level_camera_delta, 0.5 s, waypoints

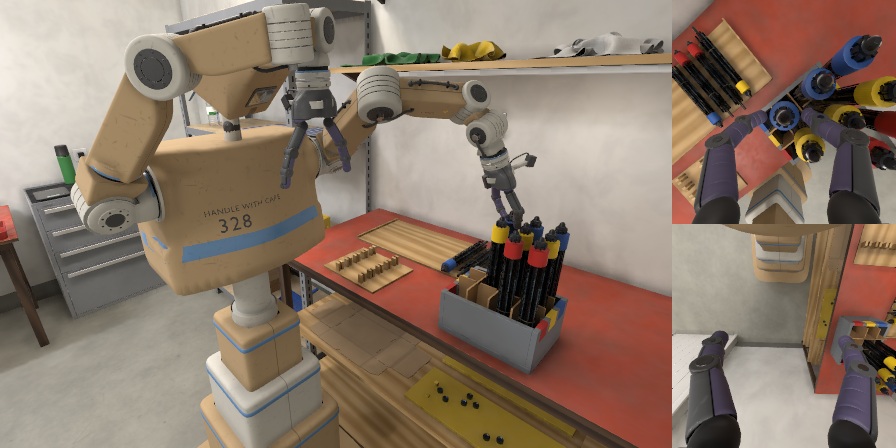R -40 178 680, 0 100 0, 74 0 67, 126, tips 0 -74 146, 0 74 147. L 411 353 839, 37 93 4, 9 1 -100, 40, tips 0 29 146, 0 -28 146. Base. Camera 1447, -1 39 92, 100 4 0

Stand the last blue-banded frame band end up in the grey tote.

R500500500500500500500 L486448511500500501499t500500500i500499500 B500500500
